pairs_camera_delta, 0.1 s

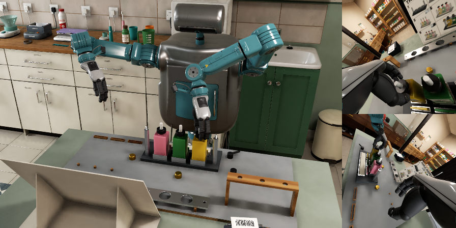R -278 -71 1390, 1 88 47, 50 40 -77, 42, tips 15 18 124, 24 75 125, 6 75 126. L 109 71 1328, 0 88 48, -29 -46 84, 43, tips 15 -18 124, 24 -76 126, 7 -76 125. Base. Camera 834, 0 -89 -46

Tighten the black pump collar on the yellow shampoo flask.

R: position x=+0 y=+0 z=+0 rotation rx=+0.0 ry=+0.0 rz=-0.1 grip=-1 thumb thumb_x=+0 thumb_y=+0 thumb_z=+0 index index_x=+0 index_y=+0 index_z=+0 middle middle_x=+0 middle_y=+0 middle_z=+0 | L: position x=+0 y=+0 z=+1 rotation rx=+0.4 ry=-24.3 rz=-12.9 grip=-1 thumb thumb_x=+0 thumb_y=+0 thumb_z=+0 middle middle_x=+0 middle_y=+1 middle_z=+0
